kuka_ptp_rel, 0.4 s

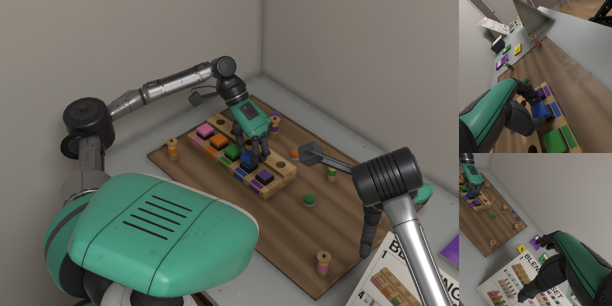R joints 144 49 -73 108 -74 96 -138, 418 -112 360, 0 -1 -100, 91 42 0, 96, tips 15 -12 123, 21 106 124, 4 106 125, -13 107 122, -28 104 102. L joints 116 73 -96 82 129 -83 -73, 524 365 78, 0 -1 -100, -15 99 -1, 27, tips 15 -25 125, 25 -67 126, 6 -68 125, -10 -41 57, -22 -41 51. Torso joints 141. Base. Camera -60 -443 1009, 40 61 -68, 83 -56 -2

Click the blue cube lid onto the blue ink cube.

L: PTP_REL {A1 -0.23, A2 -0.06, A3 -0.05, A4 0.00, A5 -0.18, A6 0.03, A7 -0.08}
L: GRIP(12.8)
L: SET_ring({ring_x -0.9, ring_y -1.7, ring_z -0.8})
